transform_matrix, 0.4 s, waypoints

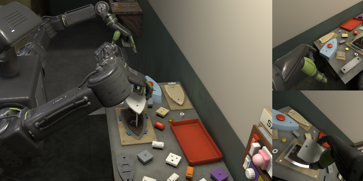R 438 68 137, 1 -3 -100, 100 -2 1, 77, tips 15 0 124, 24 93 125, 6 91 125, -10 43 56, -22 42 51. L 437 426 161, -7 -34 -94, -98 20 0, 72, tips 15 12 123, 15 -105 124, 6 -44 74, -10 -41 66, -21 -39 60. Base. Camera 271 -856 782, 15 82 -55, 99 -16 3
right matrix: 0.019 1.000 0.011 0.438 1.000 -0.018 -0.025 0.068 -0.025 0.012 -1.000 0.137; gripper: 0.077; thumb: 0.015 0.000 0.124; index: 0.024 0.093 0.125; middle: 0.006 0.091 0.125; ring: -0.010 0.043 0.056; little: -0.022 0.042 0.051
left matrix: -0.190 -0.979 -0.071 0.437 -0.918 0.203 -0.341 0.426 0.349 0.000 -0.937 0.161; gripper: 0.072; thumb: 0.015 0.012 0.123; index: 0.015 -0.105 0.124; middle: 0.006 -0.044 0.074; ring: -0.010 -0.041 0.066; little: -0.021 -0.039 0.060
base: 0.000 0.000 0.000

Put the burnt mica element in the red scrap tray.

right matrix: -0.022 1.000 0.015 0.436 1.000 0.022 -0.020 0.037 -0.021 0.014 -1.000 0.139; gripper: 0.062; thumb: 0.016 0.021 0.125; index: 0.023 0.081 0.125; middle: 0.006 0.081 0.124; little: -0.021 0.041 0.051
left matrix: -0.190 -0.979 -0.071 0.437 -0.918 0.203 -0.342 0.426 0.349 0.000 -0.937 0.161; gripper: 0.047; thumb: 0.015 -0.004 0.124; index: 0.015 -0.088 0.125; middle: 0.006 -0.044 0.075; little: -0.021 -0.039 0.059
